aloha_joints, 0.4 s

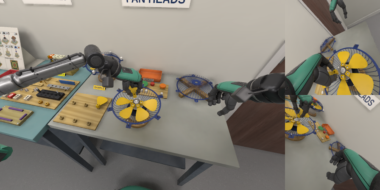R joints 68 72 -64 131 64 -65 36, 427 -175 172, 0 0 -100, 90 43 0, 30, tips 15 24 125, 21 69 126, 4 70 126, -12 70 122, -27 72 109. L joints 65 64 -64 118 81 -57 -8, 457 140 149, 7 0 -100, -54 84 -4, 2, tips 15 -34 124, 16 -57 125, 7 -45 63, -10 -42 56, -22 -42 51. Torso joints 305. Base. Head 13 42. Camera 110 18 512, 68 17 -72, 22 -97 -2
[1.133, 1.111, -1.114, 2.054, 1.413, -0.986, -0.144, 0.02, 0.015, -0.034, 0.124, 0.016, -0.057, 0.125, 0.007, -0.045, 0.063, -0.010, -0.042, 0.056, -0.022, -0.042, 0.051, 1.186, 1.259, -1.125, 2.294, 1.119, -1.131, 0.624, 0.31, 0.015, 0.024, 0.125, 0.021, 0.069, 0.126, 0.004, 0.070, 0.126, -0.012, 0.070, 0.122, -0.027, 0.072, 0.109, 0.305, 0.000, 0.000, 0.000, 0.226, 0.734]

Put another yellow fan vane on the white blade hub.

[1.126, 1.108, -1.117, 2.054, 1.406, -0.978, -0.143, 0.00, 0.017, -0.051, 0.118, 0.019, -0.040, 0.118, 0.007, -0.045, 0.063, -0.010, -0.042, 0.056, -0.022, -0.042, 0.051, 1.186, 1.259, -1.125, 2.294, 1.120, -1.131, 0.624, 0.31, 0.015, 0.024, 0.125, 0.021, 0.069, 0.126, 0.004, 0.070, 0.125, -0.012, 0.070, 0.121, -0.027, 0.072, 0.109, 0.305, 0.000, 0.000, 0.000, 0.226, 0.734]
